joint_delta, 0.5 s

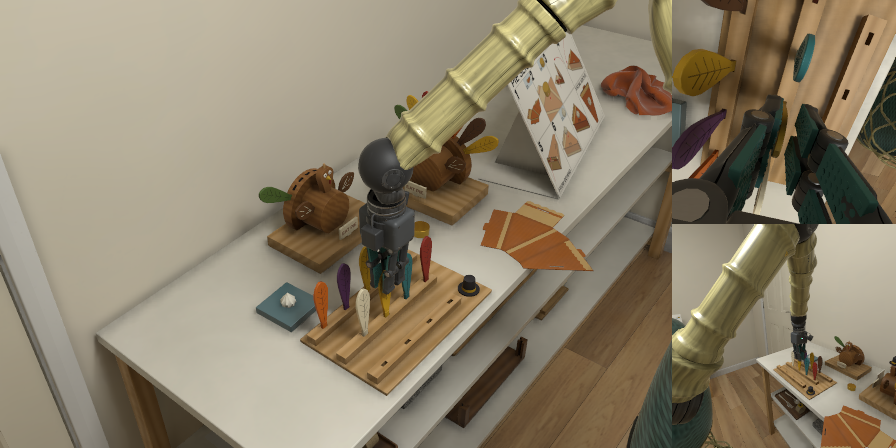R joints 148 22 25 116 -43 -49 144, 649 -163 115, -1 -1 -100, -98 19 0, 15. Torso joints 463. Base. Camera 201 707 966, 43 -68 -60, -86 -51 -4

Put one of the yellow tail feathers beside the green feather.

R512502502498510487493485 B500500500
